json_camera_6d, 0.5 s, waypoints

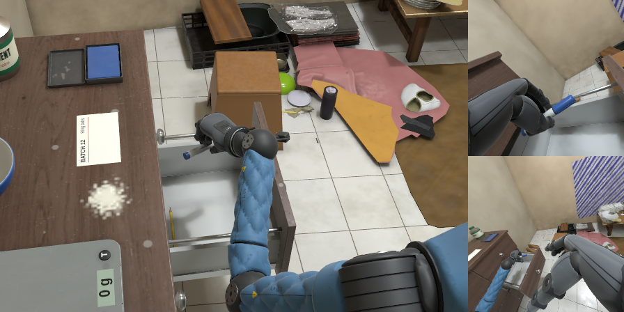R 460 -137 1045, -77 57 28, -19 -63 75, 96, tips 17 -13 122, 29 106 123, 6 107 125, -18 107 121. L -54 -30 1421, -32 42 85, 55 81 -20, 12, tips 17 -32 124, 25 -60 125, 6 -61 124, -13 -42 57. Camera 1248, 4 -67 -74
{"right": {"position": [0.460, -0.137, 1.045], "rotation": [-0.607, -0.528, -0.594, -0.191, -0.629, 0.754], "gripper": 0.096, "thumb": [0.017, -0.013, 0.122], "index": [0.029, 0.106, 0.123], "middle": [0.006, 0.107, 0.125], "ring": [-0.018, 0.107, 0.121]}, "left": {"position": [-0.054, -0.030, 1.421], "rotation": [0.774, -0.404, 0.488, 0.548, 0.813, -0.196], "gripper": 0.012, "thumb": [0.017, -0.032, 0.124], "index": [0.025, -0.060, 0.125], "middle": [0.006, -0.061, 0.124], "ring": [-0.013, -0.042, 0.057]}}

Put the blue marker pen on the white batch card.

{"right": {"position": [0.461, -0.137, 1.044], "rotation": [-0.607, -0.527, -0.596, -0.193, -0.629, 0.753], "gripper": 0.096, "thumb": [0.017, -0.013, 0.122], "index": [0.029, 0.106, 0.124], "middle": [0.006, 0.107, 0.125], "ring": [-0.018, 0.107, 0.121]}, "left": {"position": [-0.053, -0.037, 1.416], "rotation": [0.729, -0.444, 0.521, 0.585, 0.799, -0.139], "gripper": 0.000, "thumb": [0.018, -0.047, 0.119], "index": [0.024, -0.053, 0.122], "middle": [0.006, -0.053, 0.122], "ring": [-0.013, -0.041, 0.057]}}
